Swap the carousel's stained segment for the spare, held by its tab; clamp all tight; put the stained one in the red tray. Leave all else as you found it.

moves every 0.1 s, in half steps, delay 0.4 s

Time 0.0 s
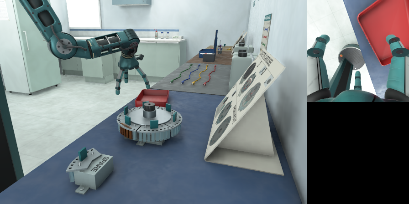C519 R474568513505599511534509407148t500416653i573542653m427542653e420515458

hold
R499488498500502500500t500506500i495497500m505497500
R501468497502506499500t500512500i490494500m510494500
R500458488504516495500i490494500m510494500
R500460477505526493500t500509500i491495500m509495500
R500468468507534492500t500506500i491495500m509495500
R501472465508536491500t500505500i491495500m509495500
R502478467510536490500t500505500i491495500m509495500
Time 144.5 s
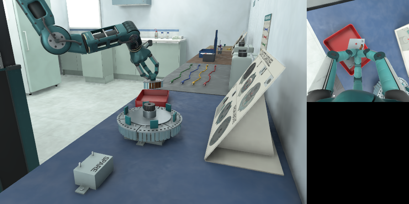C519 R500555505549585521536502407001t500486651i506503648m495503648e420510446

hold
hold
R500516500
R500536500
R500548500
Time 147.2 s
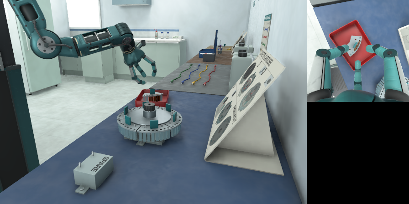C519 R491550499548583528539508408056t500463652i531518652m468518652e409514439

hold
hold
hold
hold
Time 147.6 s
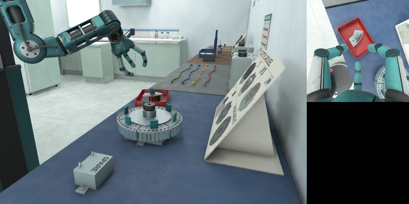C519 R481540493547582531540512409060t500462653i533519652m467519652e403516436

hold
hold
hold
hold
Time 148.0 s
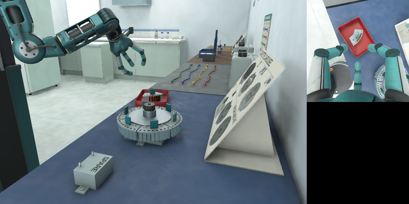C519 R481540493547583531540512409060t500462653i533519652m467519652e403516436

hold
hold
hold
hold
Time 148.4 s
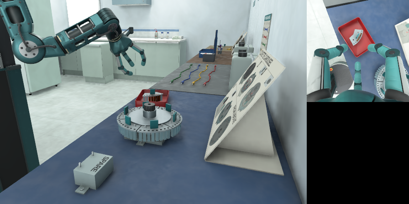C519 R481540493547583531540512409060t500462653i533519652m467519652e403516436

hold
hold
hold
hold
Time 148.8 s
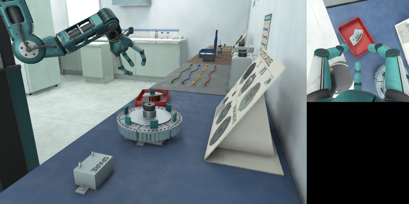C519 R481540493547583531540512409060t500462653i533519652m467519652e403516436

done
